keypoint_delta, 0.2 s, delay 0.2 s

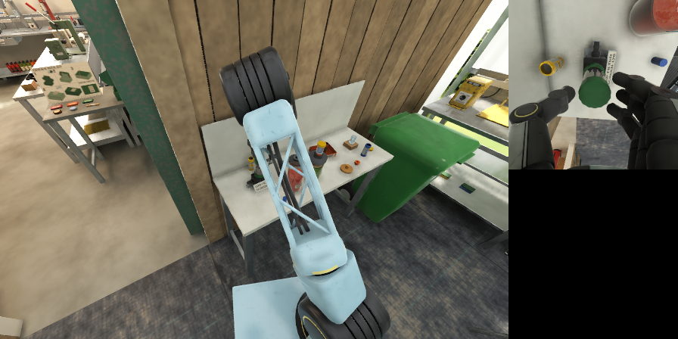R 26 696 755, 0 100 0, 52 0 -85, 69, tips 0 -43 176, 30 39 178, 0 50 178, -30 37 178. Camera 876, 0 72 70, 100 0 0

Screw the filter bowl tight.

R501499498466501446535500552t500500500i500500500m500497500r500504500
